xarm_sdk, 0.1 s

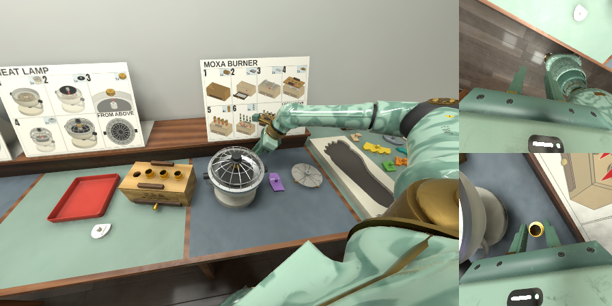R 495 -368 59, 31 32 -90, 72 -70 0, 32. L 385 365 260, 0 2 -100, -20 -98 -2, 38. Base. Head -32 45. Camera 165 -43 506, 61 -37 -70, -52 -85 0
right.set_servo_cartesian([494.7, -368.5, 58.5, -179.8, -26.3, 45.7])
right.set_gripper_position(250)
left.set_servo_cartesian([384.8, 364.7, 259.6, -179.1, 0.2, -11.7])
left.set_gripper_position(291)
base.move(0.0, 0.0, 0.0)
head.move(-31.6, 44.7)

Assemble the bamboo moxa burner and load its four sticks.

right.set_servo_cartesian([493.9, -368.9, 56.6, -180.0, -26.3, 45.7])
left.set_servo_cartesian([384.5, 365.1, 259.6, -179.1, 0.2, -11.7])
base.move(0.0, 0.1, 0.0)
head.move(-31.4, 44.7)
